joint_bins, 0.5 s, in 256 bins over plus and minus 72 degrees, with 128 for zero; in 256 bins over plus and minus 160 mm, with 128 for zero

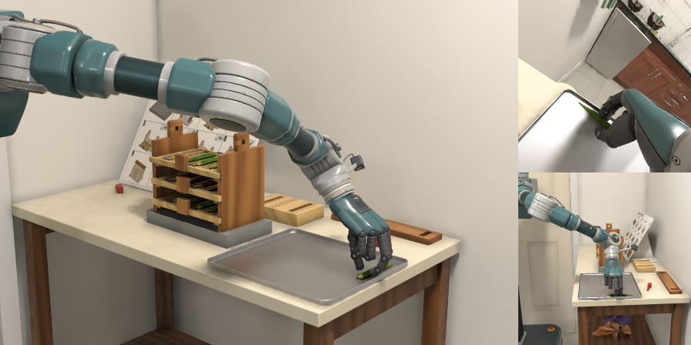R joints 75 62 -104 74 52 -75 119, 525 -522 803, 1 -1 -100, 0 -100 1, 21, tips 16 29 124, 24 65 125, 6 65 124, -10 40 66, -21 39 60. Torso joints 703. Base. Camera -655 -1295 1342, 72 64 -25, 66 -75 0

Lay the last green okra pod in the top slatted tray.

128 128 128 129 128 127 129 55 128 128 128 128 128 128 129 129 129 128 128 128 128 128 128 128 128 128 128
